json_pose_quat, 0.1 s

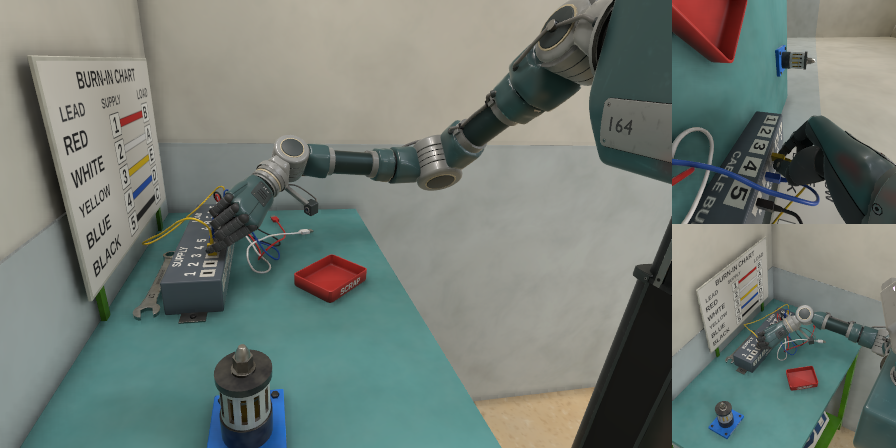R 613 -250 898, 78 10 -61, -5 99 9, 0, tips 17 40 124, 16 56 125, 6 45 63, -10 43 56, -22 42 51. Base. Camera 516 368 1194, -17 -91 -39, -98 17 4
{"arm": {"position": [0.613, -0.250, 0.898], "rotation": [0.437, -0.001, 0.898, 0.053], "gripper": 0.000, "thumb": [0.017, 0.040, 0.124], "index": [0.016, 0.056, 0.125], "middle": [0.006, 0.045, 0.063], "ring": [-0.010, 0.043, 0.056], "little": [-0.022, 0.042, 0.051]}, "base": [0.000, 0.000, 0.000]}

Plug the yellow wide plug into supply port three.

{"arm": {"position": [0.612, -0.251, 0.899], "rotation": [0.438, -0.001, 0.897, 0.054], "thumb": [0.018, 0.047, 0.121], "index": [0.018, 0.048, 0.122], "middle": [0.006, 0.044, 0.063], "ring": [-0.011, 0.042, 0.056], "little": [-0.022, 0.041, 0.051]}}
